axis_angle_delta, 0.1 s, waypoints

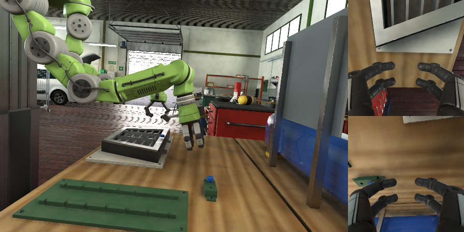R 667 -163 85, 31 -2 -95, 7 100 0, 34, tips 18 -25 131, 18 25 131, -18 25 131, -18 -25 131. L 453 384 100, -2 0 -100, -100 -1 2, 42, tips 18 29 130, 18 -29 131, -18 -29 131, -18 29 131. Base. Camera 633 -995 288, -6 99 -12, 99 7 8

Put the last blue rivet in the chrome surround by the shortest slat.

right position: 3.2 -6.8 0.0; rotation: 0.02 0.09 -1.00 2.4; gripper: 3.4; thumb: 0.0 0.0 0.1; index: 0.0 0.0 0.0; middle: 0.0 0.0 0.0; ring: 0.0 0.0 -0.1
left position: 0.0 0.0 0.0; rotation: 0.23 0.28 -0.93 0.6; gripper: 4.2; thumb: 0.0 -0.1 0.0; index: 0.0 0.0 0.0; middle: 0.0 0.0 0.0; ring: 0.0 -0.1 0.0
base: 0.0 0.0 0.0
